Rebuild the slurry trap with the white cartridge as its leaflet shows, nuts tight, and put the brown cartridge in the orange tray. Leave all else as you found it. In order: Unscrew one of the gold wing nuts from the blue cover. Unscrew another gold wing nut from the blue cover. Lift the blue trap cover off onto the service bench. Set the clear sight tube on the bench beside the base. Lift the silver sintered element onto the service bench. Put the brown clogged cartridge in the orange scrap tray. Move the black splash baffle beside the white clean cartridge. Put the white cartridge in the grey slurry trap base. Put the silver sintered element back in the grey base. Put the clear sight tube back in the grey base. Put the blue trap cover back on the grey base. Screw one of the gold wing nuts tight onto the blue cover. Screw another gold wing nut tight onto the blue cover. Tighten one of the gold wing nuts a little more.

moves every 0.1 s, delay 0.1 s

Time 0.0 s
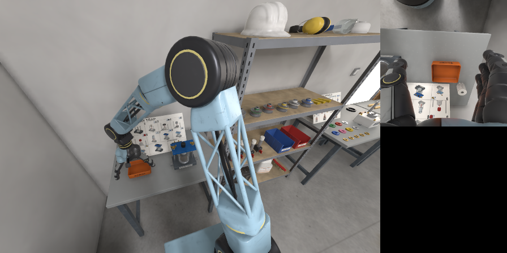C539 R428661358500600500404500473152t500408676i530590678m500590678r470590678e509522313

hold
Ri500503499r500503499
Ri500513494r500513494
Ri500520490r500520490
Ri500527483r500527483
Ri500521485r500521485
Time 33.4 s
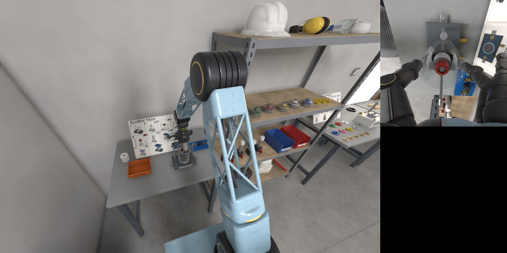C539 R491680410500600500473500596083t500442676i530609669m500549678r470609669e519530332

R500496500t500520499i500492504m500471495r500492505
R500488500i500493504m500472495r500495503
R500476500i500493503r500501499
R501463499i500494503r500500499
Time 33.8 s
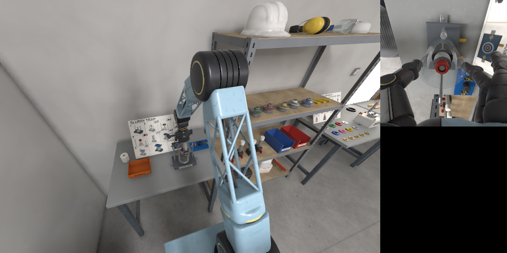C539 R491677410500600500473500596083t500442676i530600674m500549678r470601674e520528329

R501455499
R500452500m500471495r500496502
R499453501r500494503
R500453500
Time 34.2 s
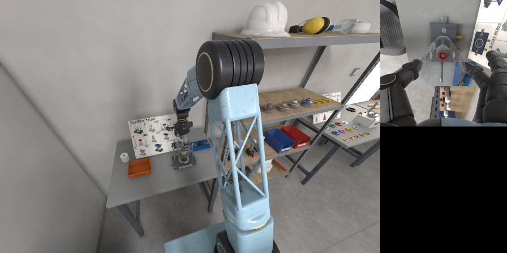C539 R491657410500600500473500596083t500442676i530595676m500549678r470600674e524521319

R504456496
R511463489
R520474483t500521498i500499500m500470494r500498500
R530488477
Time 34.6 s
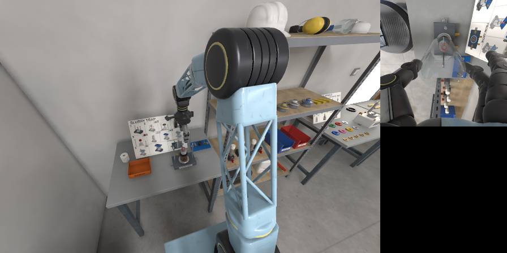C539 R495640407500600500472500596083t500442676i530595676m500549678r470596676e528516308

R538502477
R541514482
R542524490
R540530498
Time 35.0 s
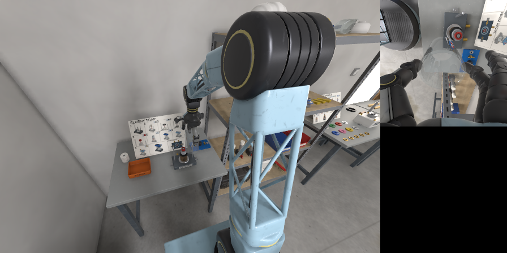C538 R511643398500600500472499596083t500443676i530594676m500549678r470594676e534514302

R537533505
R534535510
R531537513
R527539515
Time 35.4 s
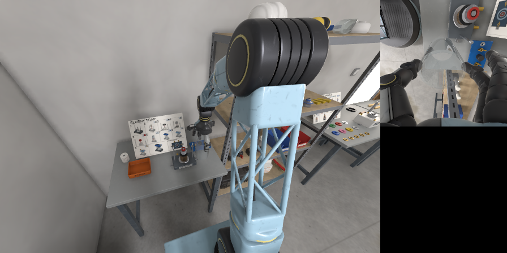C539 R526658400500600500472500596083t500443676i530594676m500549678r470594676e536517313

R523541515
R518543514
R512542510
R506537505
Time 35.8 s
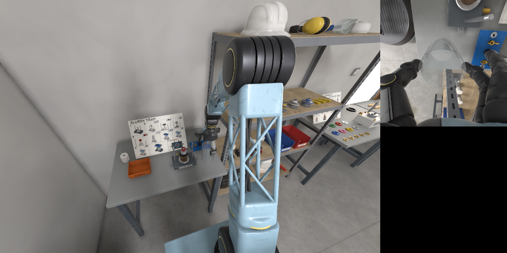C539 R536676406500600499473501596083t500443676i530594676m500549678r470594676e537525328

R502527501
R499517500
R499508500
hold
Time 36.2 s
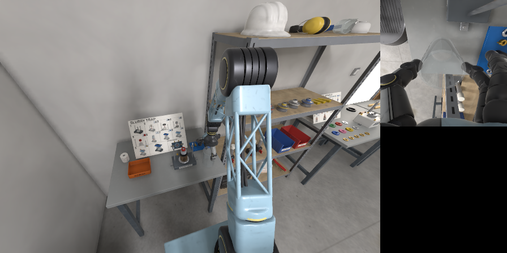C539 R537687407500600500473500596083t500442676i530594676m500549678r470594676e537529334

hold
hold
R500500500502500500500t500511500m500485499
R500500500503500500500t500501500m500499500
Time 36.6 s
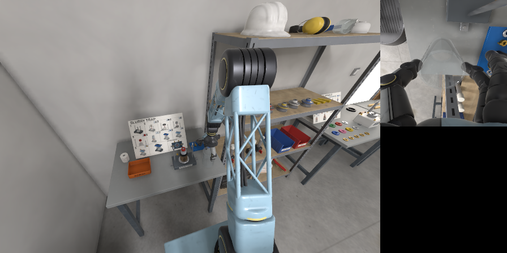C539 R537687407500600500473500596083t500442676i530594676m500549678r470594676e537528334

Rt500499500m500501500
R500500500
Rt500499500
R500499499t500498500i500502499m500501500r500502499
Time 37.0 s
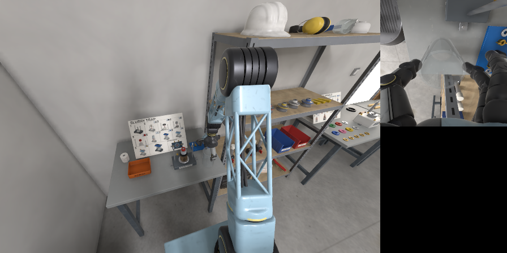C539 R537687407500600503473497596088t500440676i530594676m500552678r470594676e537528333

R500496500t500495501m500504500
R500491500
R500483500t500496500i500506497m500503500r500506497
R500478500t500495500i500517491m500505500r500514493
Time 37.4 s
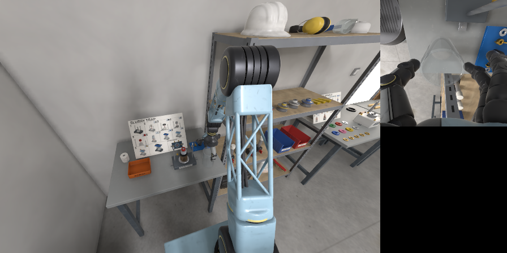C539 R537683407500600503473497596096t500436677i530597675m500555678r470597675e537526330

R500479500t500495499i500520488m500508500r500521488
R500485500t500495499i500518488m500507500r500516490
R500493500i500513490r500513491
Rt500499500r500509493
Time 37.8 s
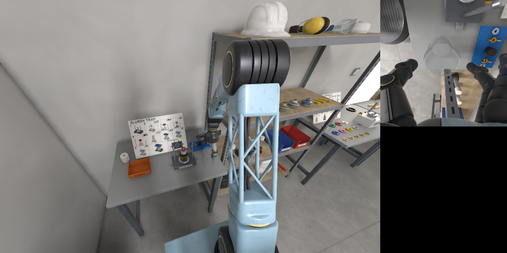C539 R537677407500600503473497596109t500430676i530619661m500563678r470618662e538523326

R500500500t500502500i500505496r500506495
hold
R500498500t500504500m500499500r500502498
R497491500t500507500m500495500
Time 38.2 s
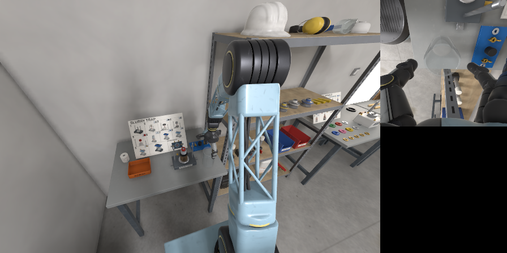C539 R537677407500600503473497596108t500432676i530625657m500563678r470622659e538523326

R492481500t500510500m500492500
R479473501t500511500m500489500
R465471501t500509500m500489500
R453478502t500507500m500490500
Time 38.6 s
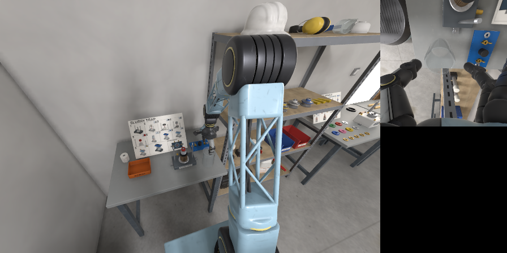C539 R528666407500600503473497596085t500443676i530625657m500552678r470622659e535520319

R447486502t500506500m500495500
R444496502t500506500m500496500
R445504502500499501500t500504500m500498500
R450515502t500504500
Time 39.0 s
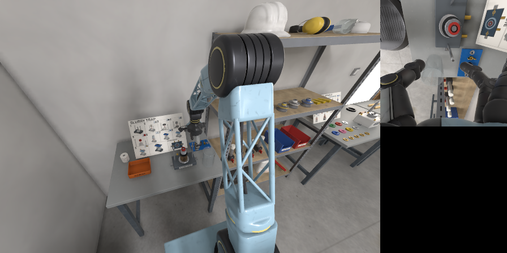C538 R505664409500600503472497596073t500449676i530625657m500546678r470622659e527521320

R458523502t500502500m500497500
R472526501t500507499i500497502m500488498r500500499
R487522500t500502500i500500499m500500499r500503497
R497512500t500501500i500501499m500504500r500505496
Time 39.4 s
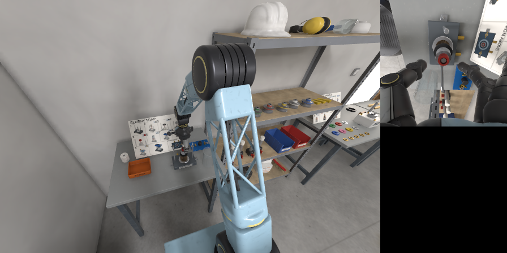C539 R492674409500600503472498596062t500453676i530622659m500539677r470620661e520526327

Rm500506501r500503497
Rr500503497
hold
R501501500t500502500m500498500
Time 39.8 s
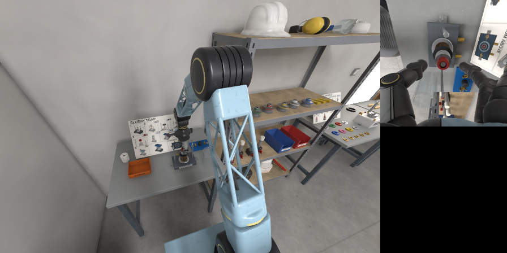C539 R492675409499600503472497596068t500453676i530625657m500545678r470624658e520527327

R500507500t500505500m500495500r500501499
R500514500t500509500m500491500
R500517500t500511500m500489500
R501516500t500512500m500489500
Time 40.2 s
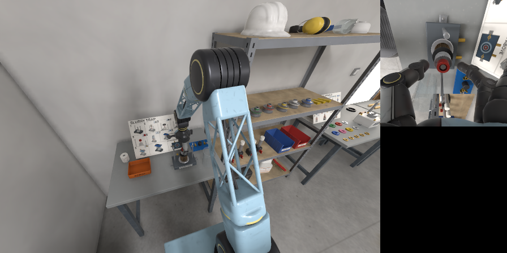C539 R492680409499600503472497596053t500460676i530625657m500537678r470625657e519528330

R501509500t500512500m500489500
R500503500t500503499i500499501m500496499r500499501
Rt500507498i500495504m500489497r500495505
Rt500513496i500493506m500479493r500493506
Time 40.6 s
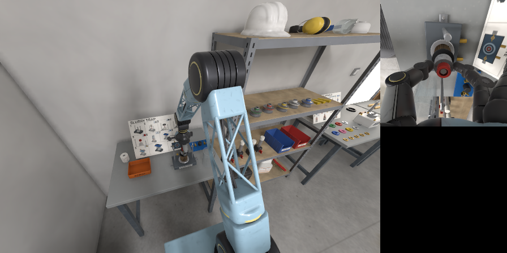C538 R492682409499600503472497596038t500467676i530623658m500529678r470623658e518529332

Rt500517495i500492506m500475491r500493506
Ri500492506r500492506
Rt500518495i500492506m500475491r500492506
Ri500492505r500492506
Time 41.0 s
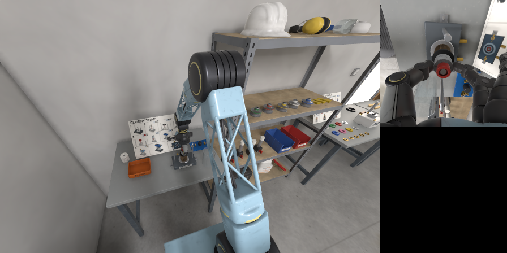C539 R492682409499600503472497596036t500469675i530613666m500528677r470614666e518529332

Ri500492505r500492505
R500499500t500517495i500492505m500474491r500493504
R500495500i500492505r500495503
R500490500i500492504r500494503
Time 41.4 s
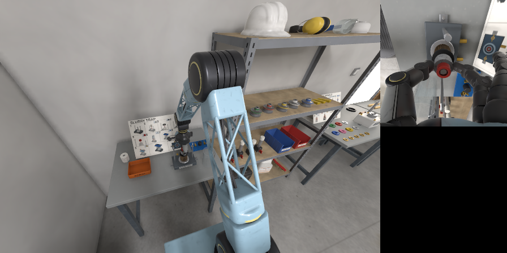C539 R492682409499600503472497596035t500469675i530603672m500528677r470605672e518529331

R500482500i500493503r500494503
R500476500
R500474500i500497502r500496502
R500475498
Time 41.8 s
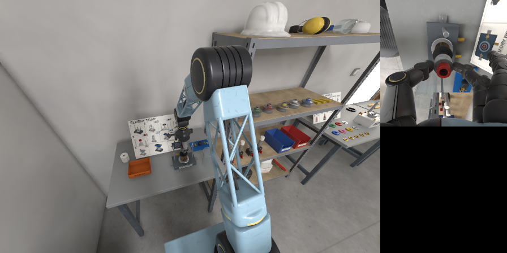C539 R492672409499600503472497596035t500469675i530596675m500528677r470599675e520526326

R497479489i500498501r500496501
R492482478
R484486467
R476490462
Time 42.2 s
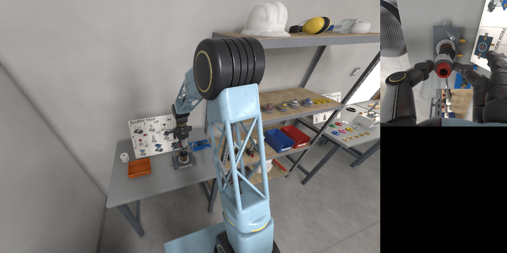C539 R488665401499600503472497596035t500469675i530594677m500528677r470595676e521521317

R468497464
R462504471
R459514483
R460524492499500500500
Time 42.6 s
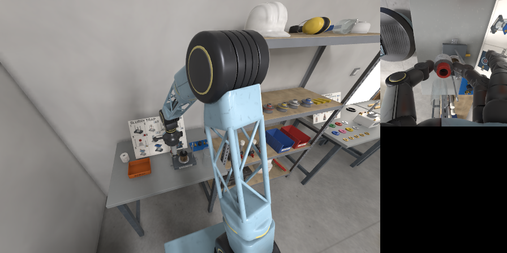C538 R472666389500600503472497596035t500469675i530594677m500528677r470595676e516520312

R464532499
R468537503
R475542504
R481545505
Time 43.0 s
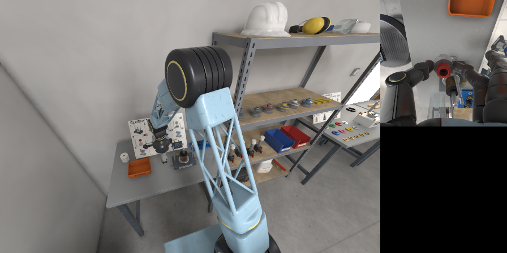C539 R458683389500600502472498596035t500469675i530594677m500528677r470595676e504529323

R487547504
R492546503
R497541502
R500533501
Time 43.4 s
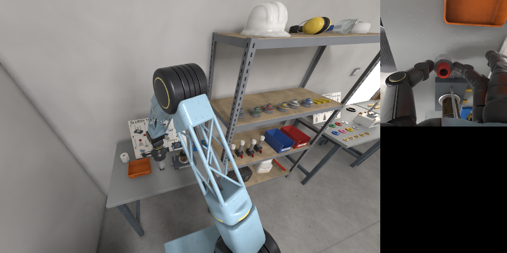C539 R454702390500600502472498596035t500469675i530594677m500528677r470595676e494540334

R501521500
R501512500
R501505500
hold
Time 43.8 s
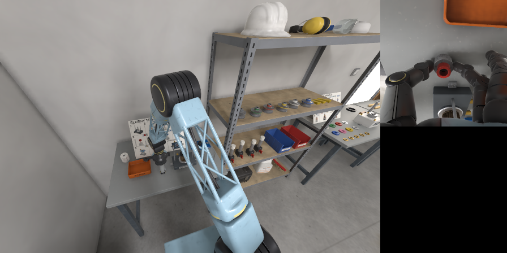C539 R454709391499600503472497596035t500469675i530594677m500528677r470595676e492543337

hold
Rt500513497m500480494
Rt500504499m500493498
Rt500499500m500500501
R500500500m500501500
Rt500499500
R500499500t500499500m500500499
R500493500t500497500i500502499m500503500r500502499
R500483500t500493500i500511494m500507500r500511495
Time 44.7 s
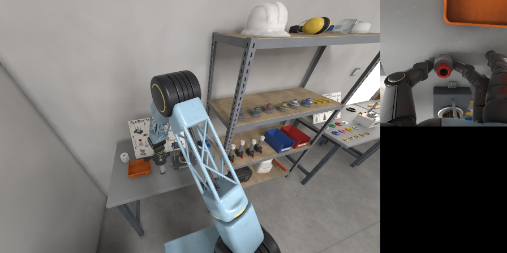C539 R454709390499600503472497596040t500466676i530594676m500530678r470595676e492543336

R501468500t500490500i500519489m500511500r500516491
R502457501t500489500i500520488m500512500r500516490
R506449503t500488500i500518488m500511500r500515490
R510447505t500489500i500511492m500510500
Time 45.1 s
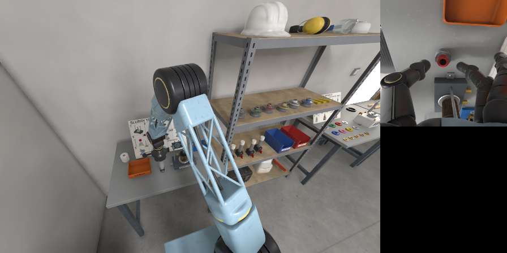C539 R455694391499600503472497596062t500456676i530614665m500542678r470612666e499533328

R517448509i500507494m500507500r500508494
R523451512r500507495
R531457516
R537464519
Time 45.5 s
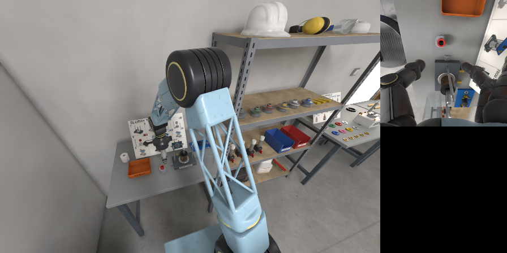C539 R463671395499600503472497596079t500448676i530624658m500550678r470623658e511524319

R542477522
R544491523
R542510522
R536526519
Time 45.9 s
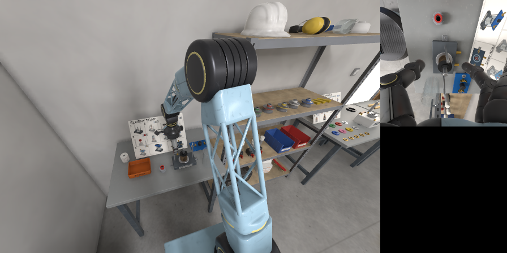C539 R481664404499600503472497596079t500447676i530624657m500550678r470625657e519523321

R526540514
R517547509
R509540504
R504528501
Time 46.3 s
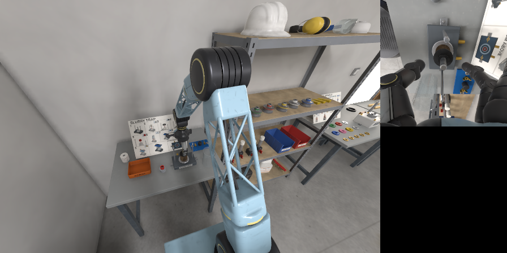C539 R491681409499600502472498596080t500447676i530624657m500550678r470625657e519530332

R501514499
hold
hold
hold
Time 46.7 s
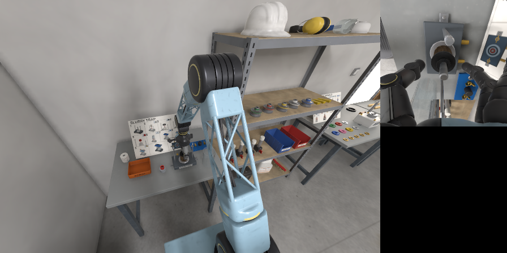C539 R492686409499600502472497596080t500447676i530624657m500550678r470625657e518531334

R500507501t500502500m500498500
R500514501t500505500m500495500
R500518500t500509500m500491500
R500516499t500511500m500489500
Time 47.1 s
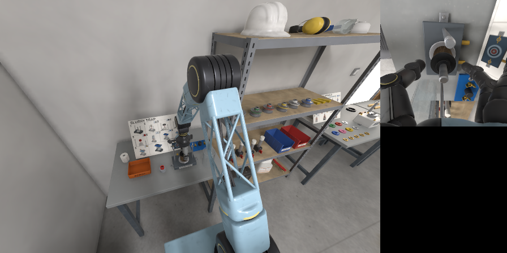C539 R492690409499600503472497596074t500450676i530624657m500547678r470625657e517534337

R500509500t500512500m500489500
Rt500512500m500489500
Rt500503499i500499501m500495499r500499501
Rt500506499i500494505m500490498r500496504
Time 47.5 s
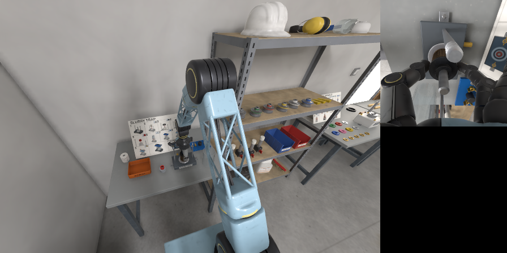C539 R492694409499600503472497596050t500462676i530624657m500536678r470625657e516535339

Rt500511497i500493506m500483495r500492506
Rt500512497i500492506m500482495r500492507
Rt500514497i500492506m500481495r500492506
Ri500492506r500492506
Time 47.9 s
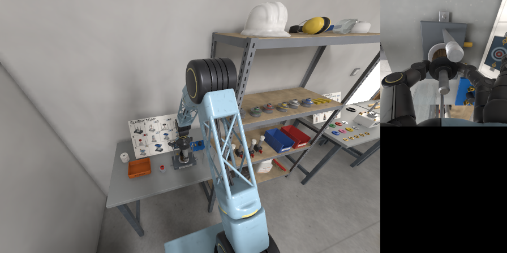C539 R492694409499600503472497596048t500462675i530616664m500534677r470617663e516535339

Ri500492505r500493505
R500499500i500492505r500498501
R500493500i500492505
R500485500i500492505
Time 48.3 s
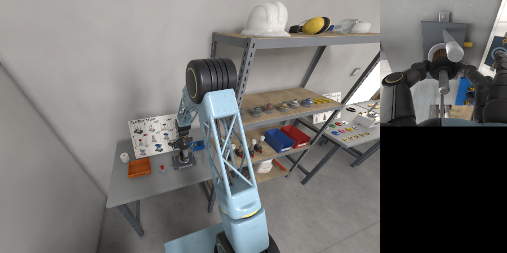C539 R492693409499600503472497596048t500463675i530606670m500534677r470605672e516534338

R500474500i500492504
R500464500
R501459500
R501458500i500497501r500505497
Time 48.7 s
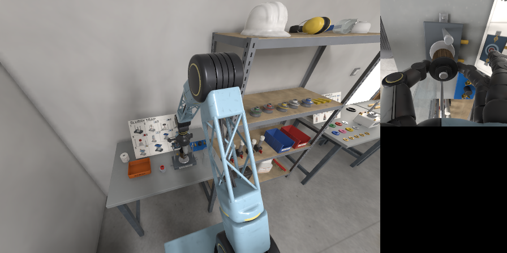C539 R492681409499600503472497596048t500463675i530597675m500534677r470603673e519528330

R500458500
R499458499
R493460498499503500500
R484464497499506500500
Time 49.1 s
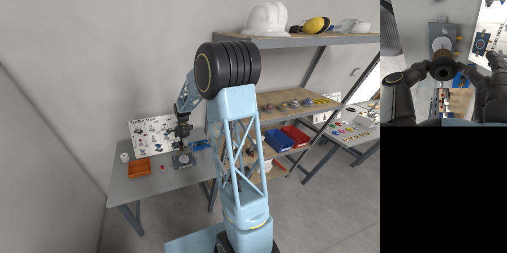C539 R491663409499600503473497596048t500463675i530595676m500534677r470607671e522522320

R470472495500511500500
R459482492500515500500
R452492490500518500500
R451500490499518500500
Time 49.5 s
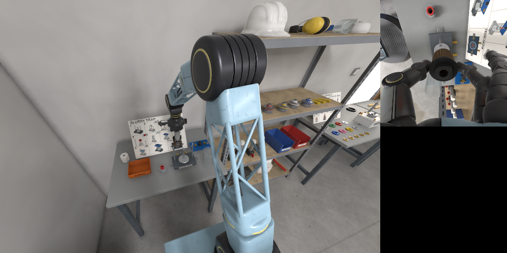C538 R477652407499600503491497600048t500463675i530595676m500534677r470608671e516521316

R451505491499518500500
R452509491500518500500
R452513490500518500500
R453515490500518501500
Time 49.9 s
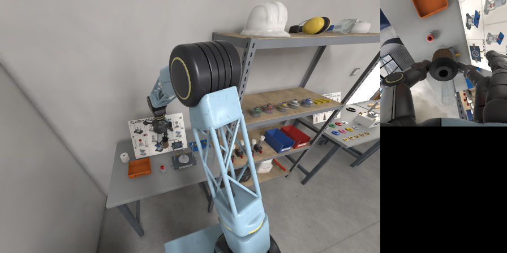C539 R456655403501600502519498598048t500463675i530595676m500534677r470608671e504525317

R454518491501517501500
R455520491501516500500
R456523491500516500500
R457525492500516501500
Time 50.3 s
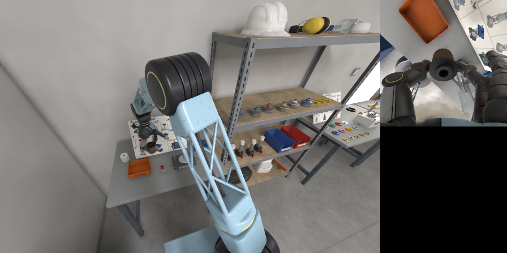C538 R436663399502600502544497590048t500463675i530595676m500534677r470608671e490533320

R460529492501515501500
R463532492501514501500
R468536493500512501500
R474538495500510501500
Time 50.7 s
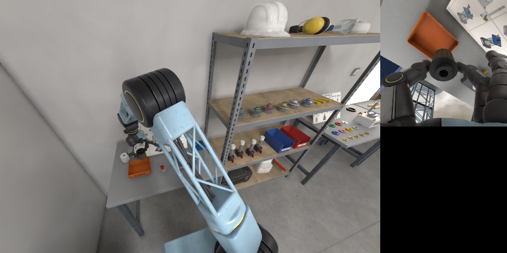C538 R419677396502600502563497577048t500463675i530595676m500534677r470608671e476543322

R484533497501506501500
R493524499501502501500
R499512500
R501504500500500500500
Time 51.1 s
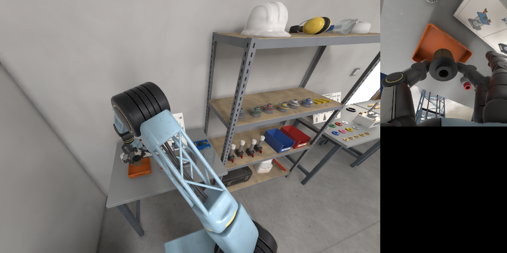C538 R412690395502600502569497572048t500463675i530595676m500534677r470608671e470549324

hold
hold
hold
hold
R501508499
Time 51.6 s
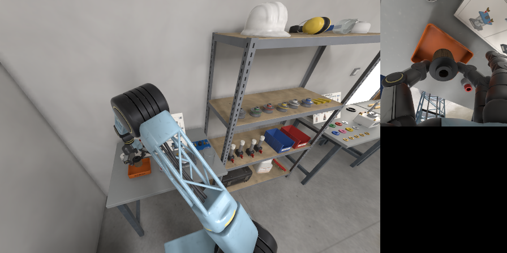C539 R413690395502600502569497572048t500463675i530595676m500534677r470608671e470549324

R501518498
R502525498
R502525498
R502519498
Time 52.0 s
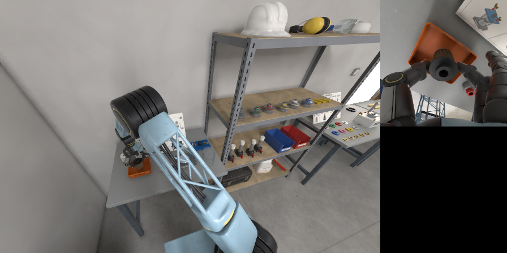C539 R413698394502600502569497572048t500463675i530595676m500534677r470608671e467553327

R501512499
hold
R500501500
hold
